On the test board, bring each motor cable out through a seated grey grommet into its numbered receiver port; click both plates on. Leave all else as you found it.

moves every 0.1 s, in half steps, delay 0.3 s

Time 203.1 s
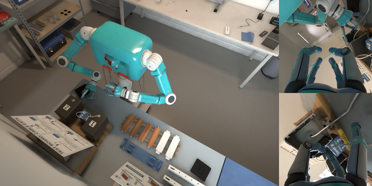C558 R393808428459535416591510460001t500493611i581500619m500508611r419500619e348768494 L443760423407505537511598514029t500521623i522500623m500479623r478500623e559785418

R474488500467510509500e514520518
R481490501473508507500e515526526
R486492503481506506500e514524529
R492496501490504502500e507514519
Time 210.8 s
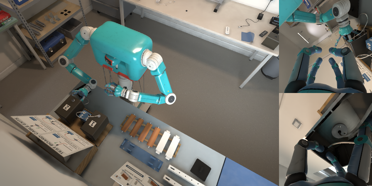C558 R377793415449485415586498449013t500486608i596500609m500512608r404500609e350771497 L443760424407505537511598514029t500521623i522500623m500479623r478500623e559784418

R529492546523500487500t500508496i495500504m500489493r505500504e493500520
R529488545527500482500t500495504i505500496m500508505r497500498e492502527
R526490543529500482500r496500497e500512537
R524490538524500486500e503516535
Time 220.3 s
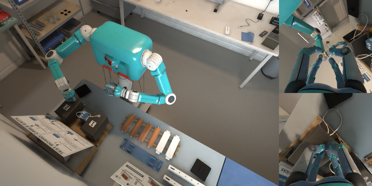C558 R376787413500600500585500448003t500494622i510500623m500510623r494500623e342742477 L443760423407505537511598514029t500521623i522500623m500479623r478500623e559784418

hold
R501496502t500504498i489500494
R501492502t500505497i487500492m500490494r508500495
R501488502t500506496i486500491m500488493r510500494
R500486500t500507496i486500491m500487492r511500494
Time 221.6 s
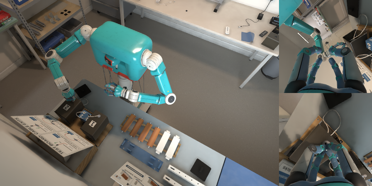C558 R376785413500600500585500448000t500495622i507500622m500509622r495500622e342741477 L443760423407505537511598514029t500521623i522500623m500479623r478500623e559784418

Rt500499500i502500500m500502500r498500500
R501498502t500498499i503500500m500503499r497500500
Rt500496499i503500500m500503499r496500500
Rt500493500i506500500m500506500r492500500
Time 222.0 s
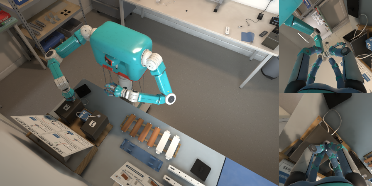C558 R376784413500600500585500448002t500494623i508500622m500510623r494500623e342741477 L443760423407505537511598514029t500521623i522500623m500479623r478500623e559784418

Rt500493501i505500501m500505501
Rt500494501m500502501
Rr497500501
Rt500498501
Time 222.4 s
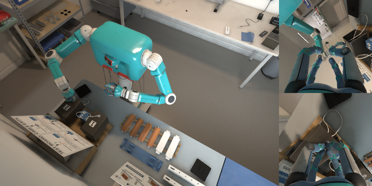C558 R376785413500600500585500448012t500489622i513500622m500514622r489500622e342741477 L443760423407505537511598514029t500521623i522500623m500479623r478500623e559784418

hold
hold
R501500502
R503504501
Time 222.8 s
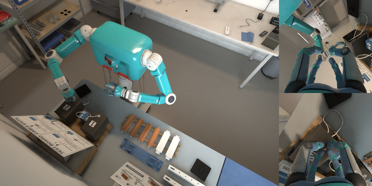C558 R376785413500600500585500448017t500485623i515500623m500516623r485500623e342741477 L443760423407505537511598514029t500521623i522500623m500479623r478500623e559784418

R504508500
R504510500
R503508501
hold
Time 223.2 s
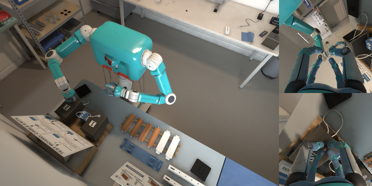C558 R376786413500600500585500448018t500484623i515500623m500515623r484500623e342742477 L443760423407505537511598514029t500521623i522500623m500479623r478500623e559784418

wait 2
Rt500505500i496500501m500496501r505500500
hold
Rt500506500i496500500m500495500r505500500
Rt500506500i494500500m500494500r506500500
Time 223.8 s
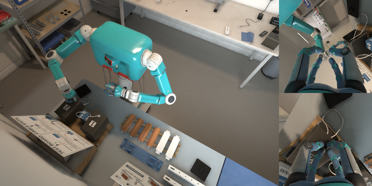C558 R376787413500600500585500448018t500484623i515500623m500515623r484500623e342742477 L443760423407505537511598514029t500521623i522500623m500479623r478500623e559784418

Rt500504500i494500500m500498499r506500500
Rt500500499i499500499r506500499
Rt500513492i482500489m500480488r517500489
Rt500524482i468500473m500466473r531500473
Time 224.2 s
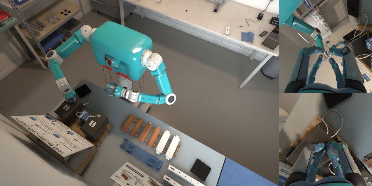C558 R376787413500600500585500448009t500490624i511500624m500513624r489500624e342742477 L443760423407505537511598514029t500521623i522500623m500479623r478500623e559784418

Rt500527479i464500467m500463468r535500466
Rt500528477i462500461m500464466r536500462
Rt500524481i464500466m500467471r534500467
Rt500527478i462500462m500464464r536500463
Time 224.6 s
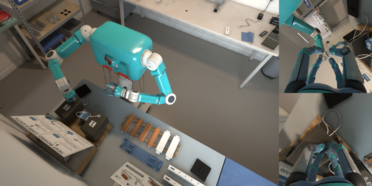C558 R376787413500600500585500448002t500492622i510500623m500508622r492500623e342742477 L443760423407505537511598514029t500521623i522500623m500479623r478500623e559784418

Rt500528476i461500460m500462462r537500460
hold
hold
Rm500462461
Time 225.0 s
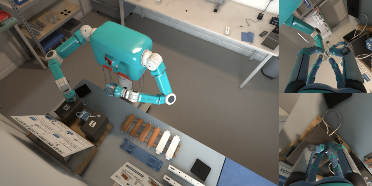C558 R376787413500600500585500448002t500493622i510500623m500508622r493500623e342742477 L443760423407505537511598514029t500521623i522500623m500479623r478500623e559784418

hold
hold
R501486502 Li498500499m500502499r502500499
R501474502 Lt500496498i492500497m500507497r508500497
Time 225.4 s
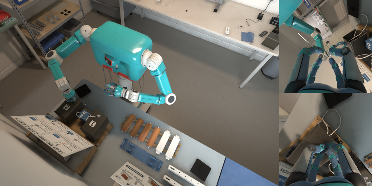C558 R376787413500600500585500448002t500493622i510500623m500508622r493500623e342742477 L443760423407505537511598514029t500521623i522500623m500479623r478500623e559784418

R501460502 Lt500499500i498500499m500502499r502500499
R501444502496500501500e490460496 Lt500496499i494500498m500506498r506500498
R500442504496498500500t500526479i463500464m500464465r533500468e485452500 Lt500493498i490500496m500510496r510500496
R500434504493496499500t500521485i468500474m500470475r527500478e484454504 Lt500491496i487500494m500513494r514500494
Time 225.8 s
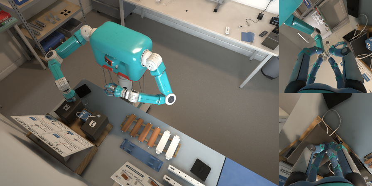C558 R376784413501600500585500448001t500493622i510500623m500508622r494500621e342741476 L443760423407505537511598514023t500519622i517500621m500482621r482500622e558784418

R502420510490496497500t500522484i467500473m500469474r528500477 Lt500502501i503500502m500497502r497500502
R502412516488494496500t500524481i464500467m500466469r531500472e478448520 Lt500505503i508500504m500492504r492500504
R501412530483492496500t500527478i462500462m500463464r534500467e471440535 Li510500505m500490505r490500505
R501412540481490497500t500523483i466500471m500468473r529500476e469450547
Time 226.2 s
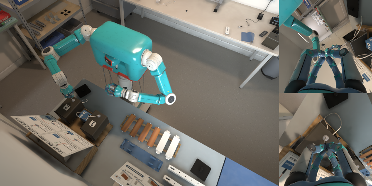C558 R376772414501600496586497449001t500493622i510500623m500508622r494500622e339733477 L443760423407505537511598514008t500512619i509500618m500491618r491500618e559784418

R502412547481488495500t500521485i469500474m500470476r526500479e472464552
R502414549481488495500e476468553 L498494501500502500500
R502412549479490496500 L485480495501504502500
R503412551478490494500t500524482i465500469m501467471r529500475 L469462493503504501500
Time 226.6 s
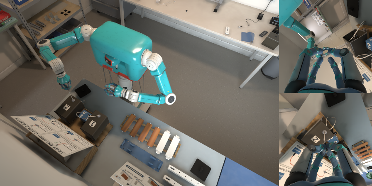C558 R376754420504599484589489456001t500493622i510500623m500508622r494500622e334722484 L443760423407505537511598514023t500519623i518500623m500482623r482500623e558784418

R501414551478488494500t500526479i463500464m501465466r532500470 L458442493504506500500
R500414549479488496500t500528475i461500459m501462461r535500465 L454426497504508500500
R500414549481488495500m501462461 L456418503504508500500
R502414549481488495500m501463461r534500466 L460414508504508500500
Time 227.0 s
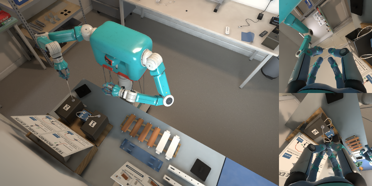C558 R377735431510594469591479465001t500493622i510500623m500508622r494500622e329715496 L438755422408504540511598515024t500519623i519500623m500481623r482500623e554784414

R501416545481490495500t500528476m501462461 L461410511504508500500
R501422540483492496500 L465410514504508500500e417468449
R502430532488492496500 L470412516504508500500
R502436527490494496500 L474418517504508500500
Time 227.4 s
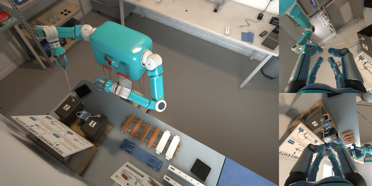C558 R377717440516588456593472477001t500493622i510500623m500508622r494500622e327708508 L429737423411503546512598517024t500519623i519500623m500481623r482500623e538780400

R502436527488494496500 L480434515503506501500
R502438527488494498500 L486454512503504501500
R503440525490494496500 L494474507
R508448520488492492500
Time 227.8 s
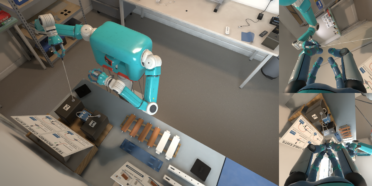C558 R377703446521583449593467485001t500493622i510500623m500508622r494500622e327704514 L423719427414501551513597520024t500519623i519500623m500481623r482500623e521771390

R517474510484490483500
R526498500482488473500i461500460r535500462
R531514496484488470500e491566504
R530528488485486469500
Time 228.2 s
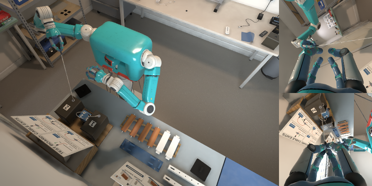C558 R378694449527578444592462492001t500493622i510500623m500508622r494500622e327701517 L421715427415500553513597521024t500519623i519500623m500481623r482500623e516767387

R527532482485486469500 L499498498
R528534484485488469500t500525479i463500464m500464465r533500467
R530532488485488469500t500521485i468500474m500470475r527500477
R530530488485486469500t500520486m500470476
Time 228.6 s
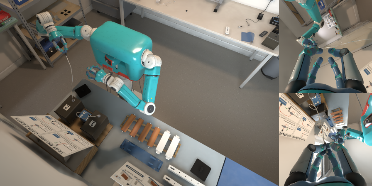C558 R385698448549562439581442506001t500494622i510500623m500508622r495500621e326714518 L421715428415500553513597521024t500519623i519500623m500481623r482500623e516768387

R531532485485486469500
R531532485485488469500i468500474
R530530488485488469500
R529530486484486470500
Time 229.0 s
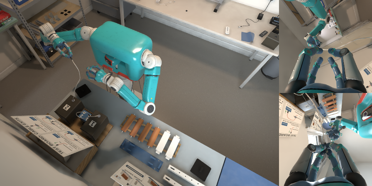C558 R391704445567542439564426521001t500493622i510500623m500508622r494500622e327732517 L421715428415500553513597520024t500519623i519500623m500481623r482500623e516767387

R531532485484486470500
R529530486486488471500
R524524490488490477500
R519516493493494483500
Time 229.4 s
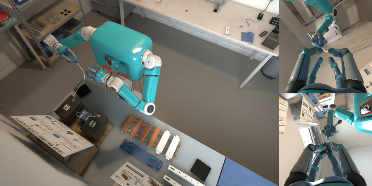C558 R398710441580517443543417535001t500493622i510500623m500508622r494500621e333753515 L421715428415500553513597520024t500519623i519500623m500481623r482500623e516767387

R509508496496496491500
hold
R501498502500500500500
hold
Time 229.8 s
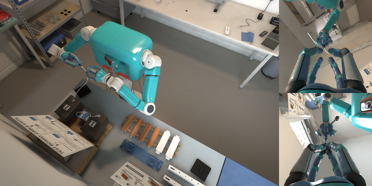C558 R403715439585500447527414543001t500493622i510500623m500508622r494500621e343768513 L421715428415500552513597520024t500519623i519500623m500481623r482500623e516767387

hold
hold
hold
Rt500521485r526500478
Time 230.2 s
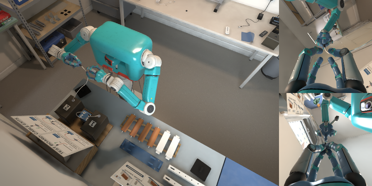C558 R403715439585500447527414544001t500493622i510500623m500508622r494500621e344769513 L421715428415500553513597520024t500519623i519500623m500481623r482500623e516767387

hold
hold
hold
L483496507503506507500t500499500i499500500m500501500r501500500
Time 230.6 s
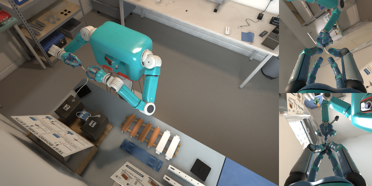C558 R403715439585500447527414544001t500493622i510500623m500508622r494500622e344769513 L421715428415500552513597521024t500519623i519500623m500481623r482500623e516768387

L465496514506510510500t500497498i496500498m500504498r505500498
L455494522506510510500t500499500i499500500m500501500r501500500
L453492528506506509500
L459494527r498500501
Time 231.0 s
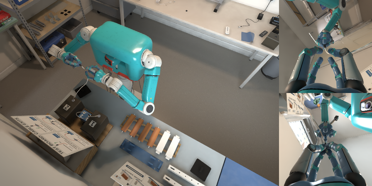C558 R403715439585500447527414544001t500493622i510500623m500508622r494500622e344769513 L419715429416497555510597522023t500518623i518500623m500482623r482500623e514768388

L468494523
L475494519
L483496516
L491496510
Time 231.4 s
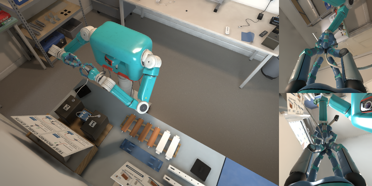C558 R403715439585500447527414544001t500493622i510500623m500508622r494500622e344769513 L409714434419491558507597525022t500518623i517500623m500482623r483500623e505770391

L497498503
hold
hold
Lt500496500i496500500m500504500r504500500
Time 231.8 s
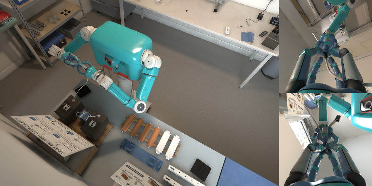C558 R403715439585500447527414544001t500493622i510500623m500508622r494500622e344769513 L406713436419491558507597525022t500518623i518500623m500482623r482500623e501769392

Lt500495500r505500500
Lt500495500i495500500m500505500r505500500
Lt500495500i495500500m500505500r505500500
Lt500495500i495500500m500505500r505500500
Lt500499500i495500500m500505500r506500500
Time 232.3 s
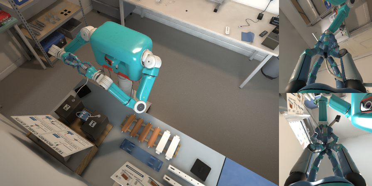C558 R403715439585500447527414544001t500493622i510500623m500508622r494500622e344769513 L406714436419491558507597525017t500515623i515500623m500484623r485500623e501769392

Lt500501500i500500499m500505500r501500500
Lt500501499i500500499m500505500r500500499
Rt500521484r526500479 Lt500492497i490500496m500507496r510500495
Lt500491496i489500495m500508494r512500494
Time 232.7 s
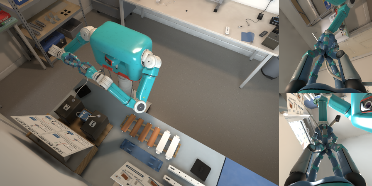C558 R403715439585500447527414544001t500493622i510500623m500508622r494500622e344769513 L406714436419491558507597525009t500512624i512500624m500490624r489500624e501769392

Rt500524481i465500469m500467471r529500474 Lm500508494
Rt500523483i467500472m500469474r528500477 Li489500494m500509494
Lt500492496i488500494m500510494r510500495
Rt500525480i464500467m500466470r531500472 Li487500494m500510495r511500494
